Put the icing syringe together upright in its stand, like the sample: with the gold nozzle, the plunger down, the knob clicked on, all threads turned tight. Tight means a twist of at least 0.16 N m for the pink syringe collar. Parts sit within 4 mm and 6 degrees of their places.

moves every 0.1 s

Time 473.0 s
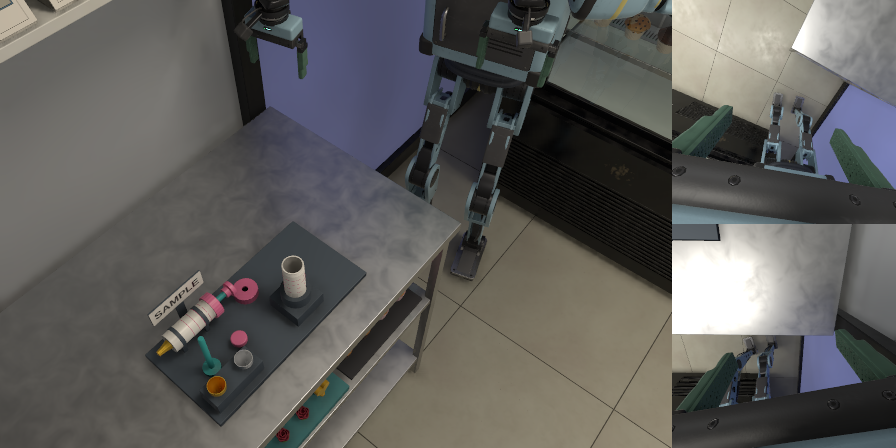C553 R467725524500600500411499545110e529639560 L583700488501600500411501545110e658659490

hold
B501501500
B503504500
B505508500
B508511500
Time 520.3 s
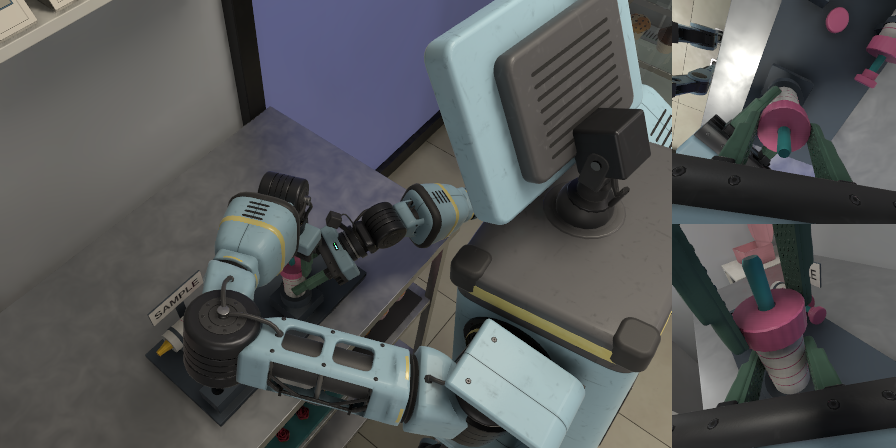C553 R475767413414534462460499591043e592761465 L476755414500600500418500558053e462682341

L500500500500555501500
L500500500500555501500
L500500500501555500500
L499500499501556500500e499501498
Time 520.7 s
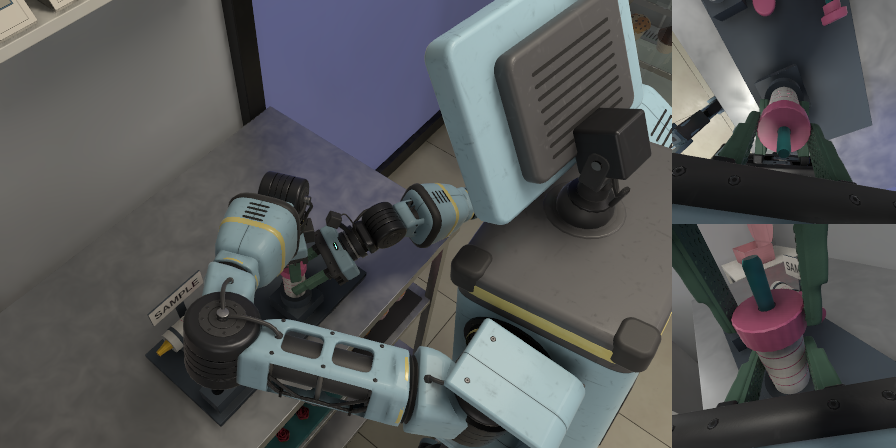C553 R475767413414534462460499591043e591761465 L476755414500600500487500599053e462683341

L499500500501556501500
L500500500500555501500
L500500500500555501500
L500500500500555500500
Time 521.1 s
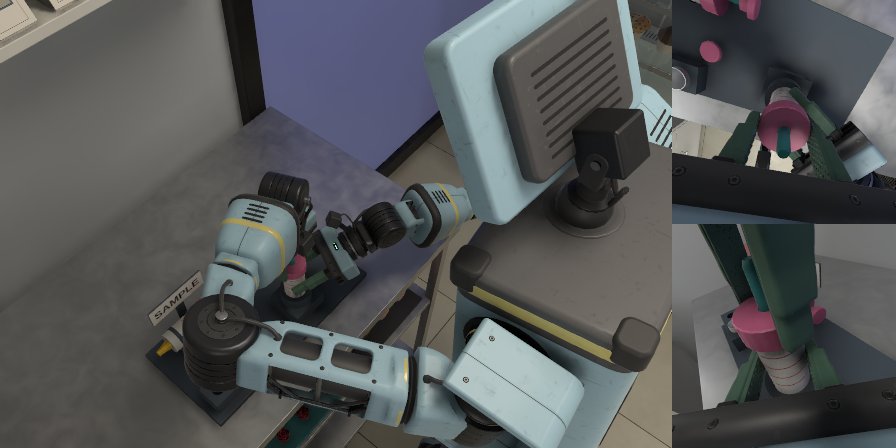C553 R475767413414534462460500591043e591761465 L476755414500600500565500576053e462684341

L500500500501555500500e500500499
L500500500501555500500
L500500500500552500510
L500500500500532500500
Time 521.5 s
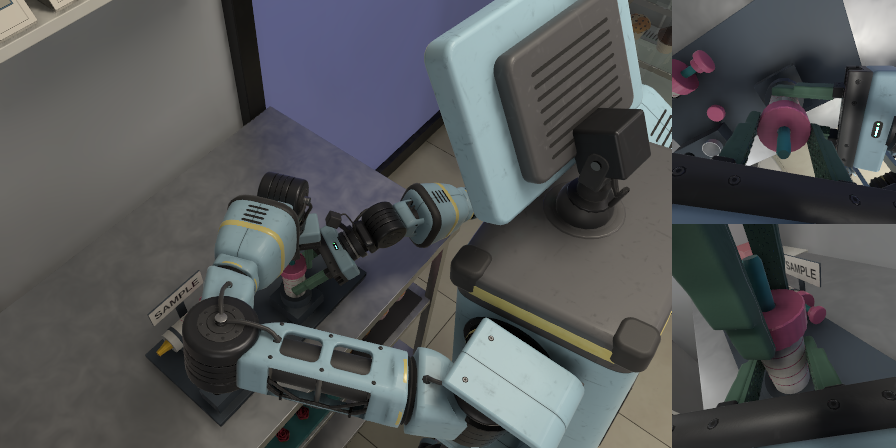C553 R475767413414534462460500591043e591761465 L476755414500600500600500505057e462685341

L500500500500511500500
hold
L500500500500496500500
L500500500500477500500
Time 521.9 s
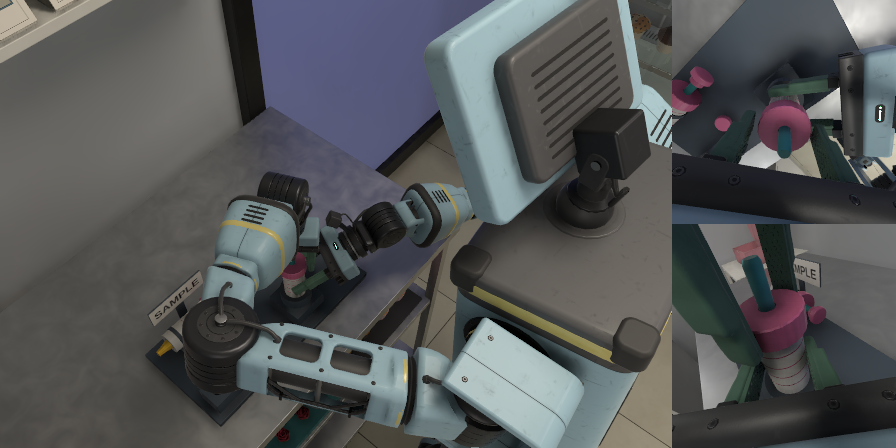C553 R475767413414534462460500591043e592761465 L476755414500600500600500498063e462685341

L500500500500457500500
L500500500500447500500e500496500
L500500500500445499500
L500500500500445499500
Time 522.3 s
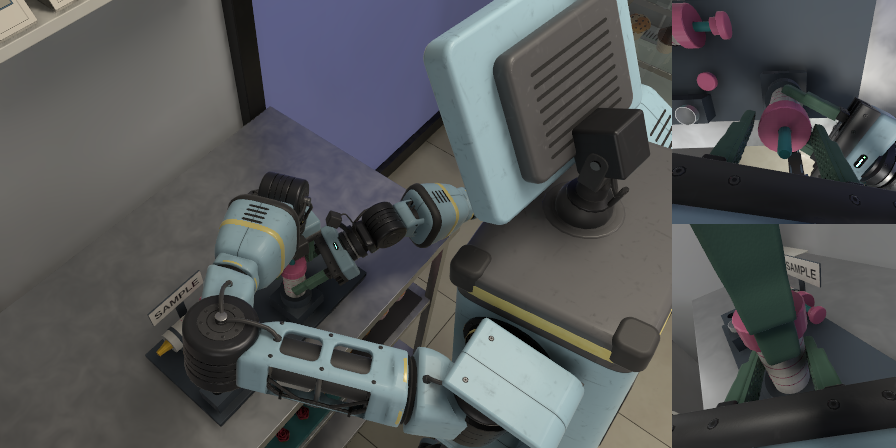C553 R475767413414534462460500591043e592761465 L476755414500600500576500565063e462684341

L500500500500445500500e501496500
L500500500500445500500
L500499500500445499500
L500501500500445499500
